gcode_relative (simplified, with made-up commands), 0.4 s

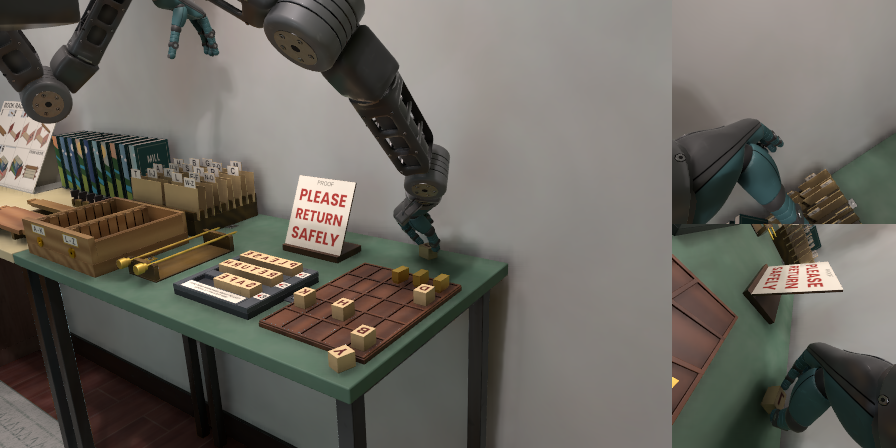R 537 -430 830, 47 -16 -87, 33 94 0, 18, tips 15 24 124, 15 70 126, 7 43 74, -10 40 66. L 458 116 1211, 0 0 -100, -100 0 0, 96, tips 15 12 123, 21 -106 124, 4 -106 125, -13 -107 122. Camera -414 -1000 1235, 73 61 -31, 63 -78 -6

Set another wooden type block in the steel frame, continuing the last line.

T1 G91 G1 X0.0 Y0.1 Z-2.2 A0.0 B0.0 C0.0 S0.0
T1 M100 (thumb) 1.1 -0.1 0.1
T1 M100 (index) 0.1 -2.4 0.2
